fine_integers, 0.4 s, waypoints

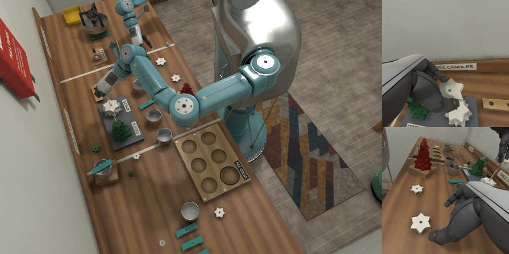R 445 -189 76, -43 12 -89, 27 96 0, 43, tips 15 7 124, 15 86 125, 6 44 74. L 656 64 162, 30 -33 -89, -74 -67 0, 25, tips 15 -18 124, 15 -73 125, 7 -44 63. Base. Camera 473 770 1017, -11 -47 -87, -97 24 0
44533,-18890,7615,-3631,-26530,-849,4270,1501,713,12439,1488,8594,12537,639,4373,7408,65567,6416,16238,26372,-11742,6279,2537,1501,-1820,12448,1495,-7284,12517,658,-4432,6301,0,0,0

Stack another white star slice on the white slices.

44526,-18893,7615,-3632,-26529,-849,4253,1498,753,12440,1491,8635,12537,640,4350,7369,65620,6572,11806,26370,-11745,6294,1024,1628,-2949,12219,1654,-6187,12327,658,-4434,6291,2,1,-3
